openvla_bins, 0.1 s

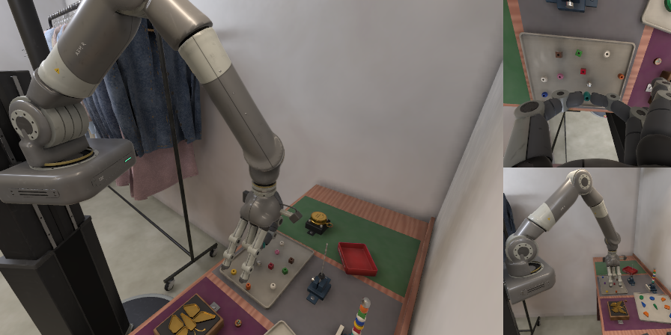R 31 217 642, 0 91 42, -63 33 -70, 9, tips 0 -18 158, 30 114 165, 0 15 160, -30 113 166. Base. Camera 1431, 0 -91 -42

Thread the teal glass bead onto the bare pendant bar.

142 121 117 128 134 131 9 128 128 128 128 128 128 128 128 128 128 128 128 128 128 128
